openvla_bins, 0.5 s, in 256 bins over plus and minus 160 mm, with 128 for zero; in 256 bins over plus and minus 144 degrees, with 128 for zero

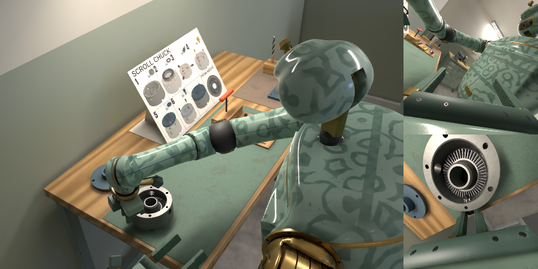R -207 226 1095, -11 65 75, 55 67 -50, 17. L -32 248 856, 72 -59 37, 50 6 -87, 110. Base. Camera 897, -2 -79 -62

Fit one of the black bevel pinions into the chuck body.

129 127 128 128 128 128 73 128 128 128 128 128 128 255 128 128 128
